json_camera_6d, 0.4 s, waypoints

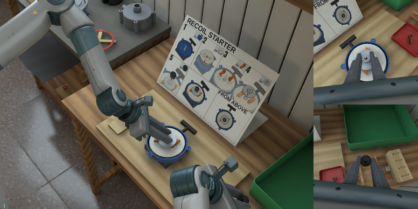R 224 255 970, 60 33 73, 34 72 -60, 29. L 35 105 1212, 63 45 63, 10 76 -64, 23. Base. Camera 1089, 0 -65 -76
{"right": {"position": [0.224, 0.255, 0.970], "rotation": [0.727, -0.609, -0.317, 0.341, 0.721, -0.603], "gripper": 0.029}, "left": {"position": [0.035, 0.105, 1.212], "rotation": [0.766, -0.473, -0.435, 0.104, 0.760, -0.642], "gripper": 0.023}, "base": [0.000, 0.000, 0.000]}

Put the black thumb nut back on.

{"right": {"position": [0.224, 0.255, 0.970], "rotation": [0.727, -0.609, -0.317, 0.341, 0.721, -0.603], "gripper": 0.021}, "left": {"position": [0.035, 0.106, 1.212], "rotation": [0.764, -0.477, -0.434, 0.109, 0.758, -0.643], "gripper": 0.040}, "base": [0.000, 0.000, 0.000]}
